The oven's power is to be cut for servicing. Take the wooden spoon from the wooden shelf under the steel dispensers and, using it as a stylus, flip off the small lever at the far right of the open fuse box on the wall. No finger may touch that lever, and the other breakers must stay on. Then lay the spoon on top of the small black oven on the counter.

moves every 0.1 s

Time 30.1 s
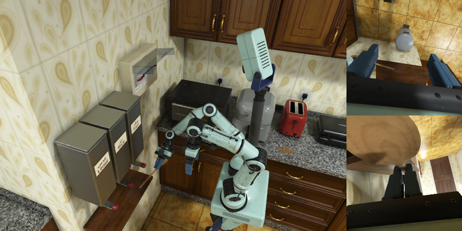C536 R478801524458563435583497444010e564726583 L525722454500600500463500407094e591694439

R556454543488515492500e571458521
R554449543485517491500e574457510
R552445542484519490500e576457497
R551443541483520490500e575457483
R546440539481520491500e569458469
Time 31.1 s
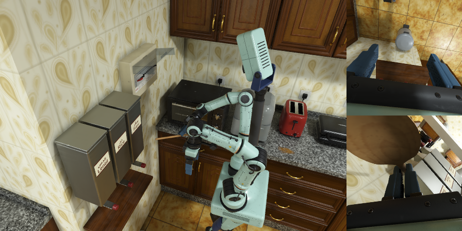C536 R514753554433539437537444426010e615695567 L525722454500600500463500407094e591694438

R510416523465524496500
R510416524464525497500
R510416524464525497500e525494451
R511416525464525497500e523497451
R511417525465525496500e520500452
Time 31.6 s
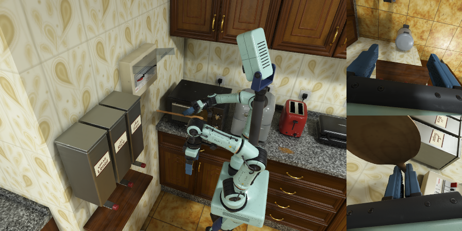C536 R519720564414515451511412454010e626692548 L525722454500600500463500407094e591694439

R511419525466524496500e518502455
R511425523468523497500
R510435521472520497500
R508451516478516498500
R506465512484511499500
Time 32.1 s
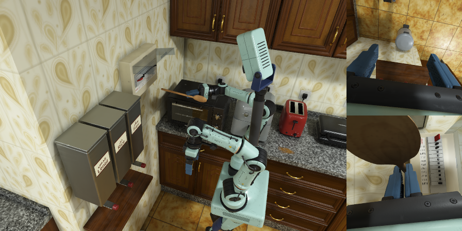C536 R523691573403503476498400493010e631693532 L525722454500600500463500407094e591694438

R504480507491507500500
hold
hold
hold
hold
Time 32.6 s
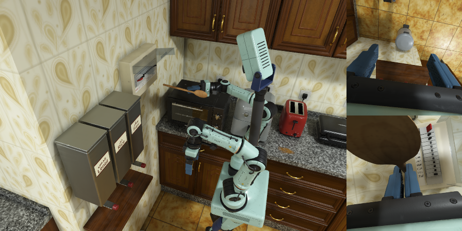C536 R524686574402502482498400501010e632693530 L525722454500600500463500407094e591694438

R498494501
R496487502501500501500
R493474505501500503500e491497508
R490463508502500505500e488497512
R488454510503500506500e486496517
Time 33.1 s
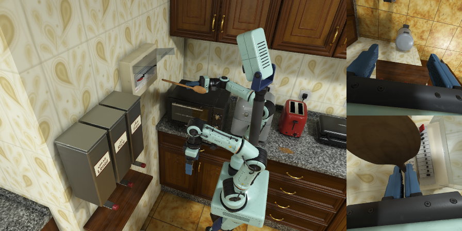C536 R522678576402499482501400499010e630693532 L525722454500600500463500407094e591694439

R487451511503500506500e485496520
R488452510502500506500
R487457509
R486466507501500503500
R486473506
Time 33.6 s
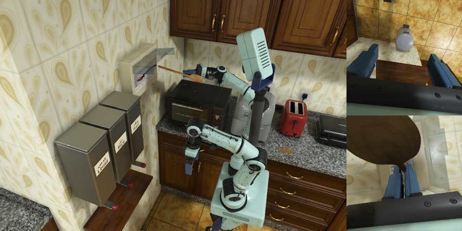C536 R516660580402494481507400496010e624691541 L525722454500600500463500407094e592694439

R486482506
R486489505
R488494505
R491498504
R495502502
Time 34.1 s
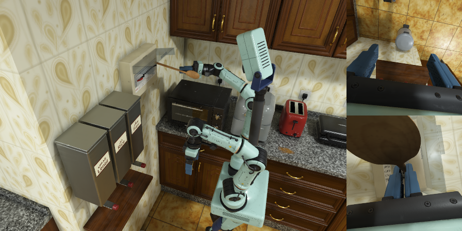C536 R511657582402493481507400496010e620691547 L525722454500600500463500407094e592694439

R498505501
R499508500
R500509500
R500511500
R500511500
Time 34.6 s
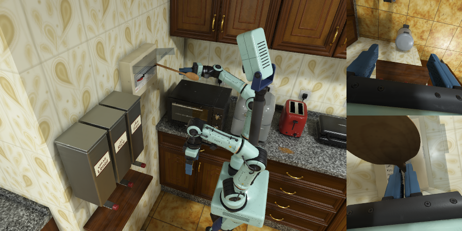C536 R511660582402492482509400495010e621691547 L525722454500600500463500407094e592694439

R500512500
R500512500
hold
hold
R500501500
hold
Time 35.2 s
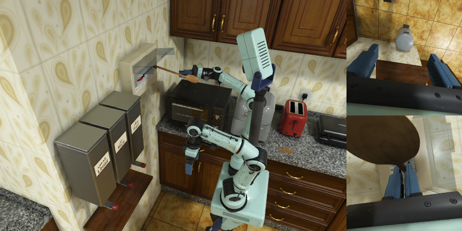C536 R511663582402493482508400496010e622691546 L525722454500600500463500407094e592694439

hold
R503500499
R507501498
R514502497501500499500e505500485
R521505498502501498500
R527514507507501495500
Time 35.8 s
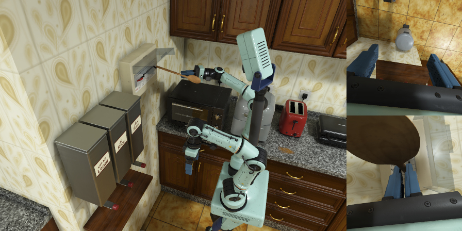C536 R515664582402494482507400495010e623691542 L525722454500600500463500407094e592694439

R530523519512502491500
R531536536519503486500
R531547551524504482500
R531555561528504479500e490500516
R531558566530504478500
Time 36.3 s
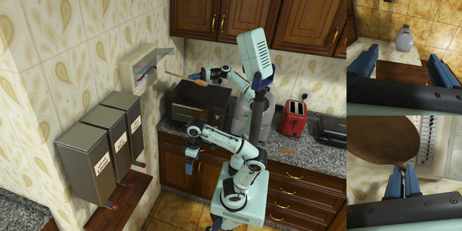C536 R527678596402517488487406470010e623691543 L525722454500600500463500407094e592694439

R532559568531505477500
R532558569532505477500
R533558570532505477500
R533557570532505477500
R532557568531505478500e492502514
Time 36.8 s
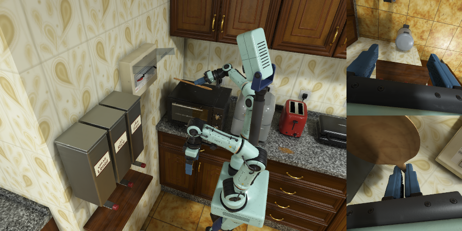C536 R541702623413549509457436436010e620692551 L525722454500600500463500407094e591694439

R531556565530504479500e492502512
R528554559528503480500
R526551553526502482500
R523550546523502483500
R520549541521501485500
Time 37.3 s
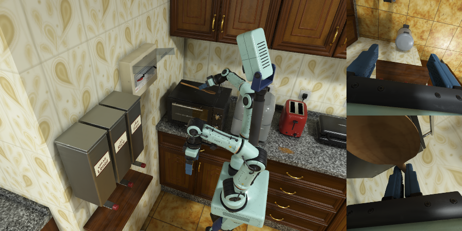C536 R553724647430563534442479421010e618693556 L525722454500600500463500407094e591694438

R518545536519501487500
R515539531517500488500
R512530523513500491500
R508521516509500494500
R504511509505501497500
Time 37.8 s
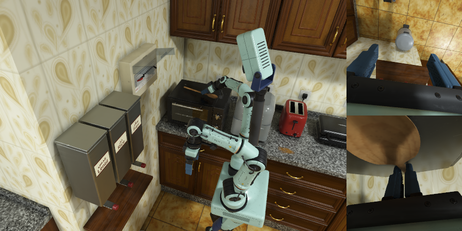C536 R559739659441565548441506420010e618693560 L525722454500600500463500407094e591694438

hold
hold
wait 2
R500501500
R500502500500499500500
R500503501
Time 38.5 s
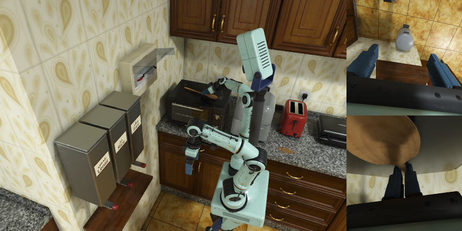C536 R560741660442564550440508420010e618694561 L525722454500600500463500407094e591694438

R499503501
R499503501
R499503500
R500504500
R500504500
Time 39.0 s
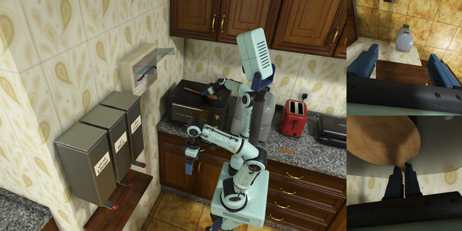C536 R559742660442564549441508420010e618694561 L525722454500600500463500407094e591694438

R500504500
R500504500
R501504500
R500500500
hold
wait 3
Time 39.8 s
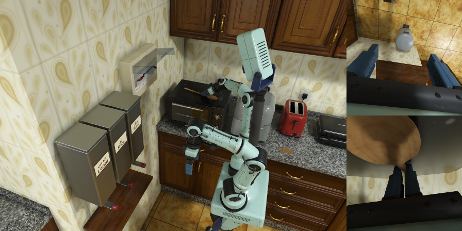C536 R559743660441564550441508420010e619694562 L525722454500600500463500407094e591694438

hold
R501500500500500500528
hold
hold
hold
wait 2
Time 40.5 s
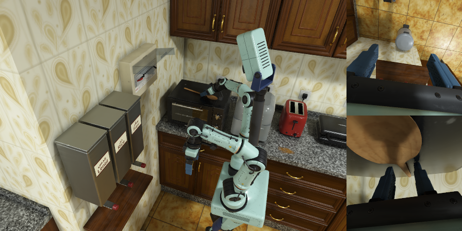C536 R560742661441564550441508420037e619694561 L525722454500600500463500407094e591694439

R500496499500500500515
R501489497500500500522
R502476491
R505464484500500500506
R508454472
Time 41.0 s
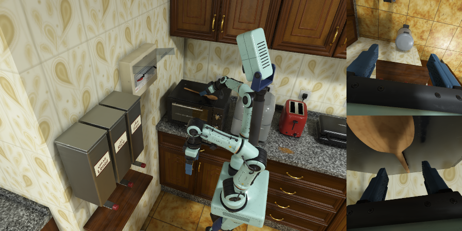C536 R560736658441564550441508420065e619693558 L525722454500600500463500407094e591694439

R511448461
R512449455
R512454455
R510465463e500499465
R507476473
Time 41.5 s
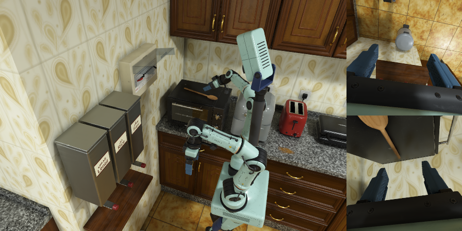C536 R564717642441564550441508420065e620691542 L525722454500600500463500407094e591694439

R504487485
hold
hold
hold
R500500500
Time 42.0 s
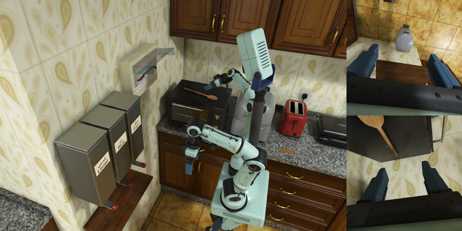C536 R565714638441564550441508420065e620691538 L525722454500600500463500407094e591694439

hold
hold
hold
hold
hold
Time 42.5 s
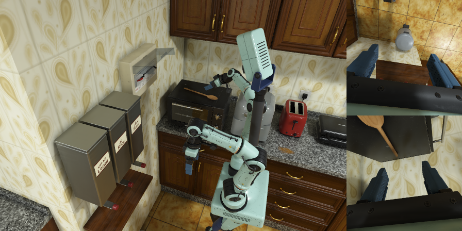C536 R565714638441564550441508420065e620691538 L525722454500600500463500407094e591694438

done
